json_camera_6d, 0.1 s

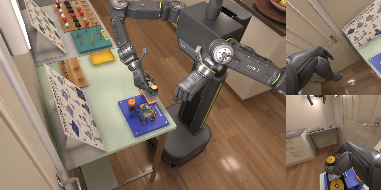R 47 -37 1089, 71 54 46, -15 75 -65, 24, tips 14 14 104, 13 64 105, 6 37 58, -8 34 51, -18 33 47. L 141 7 828, -6 64 76, 84 -38 39, 33, tips 13 -8 105, 12 -70 105, 5 -37 62, -9 -34 56, -18 -32 50. Base. Camera 1046, 6 -64 -76
{"right": {"position": [0.047, -0.037, 1.089], "rotation": [0.689, -0.394, -0.608, -0.147, 0.745, -0.650], "gripper": 0.024, "thumb": [0.014, 0.014, 0.104], "index": [0.013, 0.064, 0.105], "middle": [0.006, 0.037, 0.058], "ring": [-0.008, 0.034, 0.051], "little": [-0.018, 0.033, 0.047]}, "left": {"position": [0.141, 0.007, 0.828], "rotation": [-0.544, -0.665, 0.512, 0.837, -0.383, 0.391], "gripper": 0.033, "thumb": [0.013, -0.008, 0.105], "index": [0.012, -0.070, 0.105], "middle": [0.005, -0.037, 0.062], "ring": [-0.009, -0.034, 0.056], "little": [-0.018, -0.032, 0.050]}, "base": [0.000, 0.000, 0.000]}

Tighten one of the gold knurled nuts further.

{"right": {"position": [0.047, -0.041, 1.084], "rotation": [0.689, -0.395, -0.608, -0.147, 0.745, -0.651], "gripper": 0.027, "thumb": [0.011, 0.010, 0.105], "index": [0.012, 0.064, 0.106], "middle": [0.006, 0.037, 0.061], "ring": [-0.008, 0.034, 0.054], "little": [-0.018, 0.033, 0.048]}, "left": {"position": [0.141, 0.007, 0.828], "rotation": [-0.544, -0.664, 0.512, 0.837, -0.383, 0.391], "gripper": 0.033, "thumb": [0.013, -0.008, 0.104], "index": [0.012, -0.070, 0.105], "middle": [0.005, -0.037, 0.062], "ring": [-0.009, -0.034, 0.056], "little": [-0.017, -0.032, 0.049]}, "base": [0.000, 0.000, 0.000]}
